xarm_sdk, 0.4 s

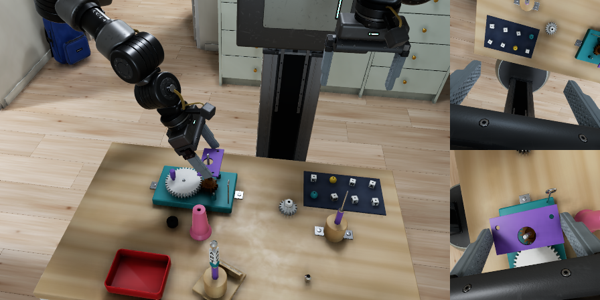R 461 -203 908, 2 50 -87, 100 -2 0, 89. L 450 84 1140, 0 0 -100, 0 -100 0, 110. Base. Camera 1091 -86 1554, -71 -9 -70, -12 99 0
right.set_servo_cartesian([461.4, -202.9, 907.7, 179.7, -30.0, 88.7])
right.set_gripper_position(686)
left.set_servo_cartesian([449.5, 83.5, 1140.2, -180.0, 0.1, 0.0])
left.set_gripper_position(850)
base.move(0.0, 0.0, 0.0)

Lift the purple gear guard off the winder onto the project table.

right.set_servo_cartesian([454.8, -185.5, 951.7, 179.7, -29.5, 88.7])
right.set_gripper_position(640)
left.set_servo_cartesian([449.8, 83.7, 1140.1, -180.0, 0.0, 0.0])
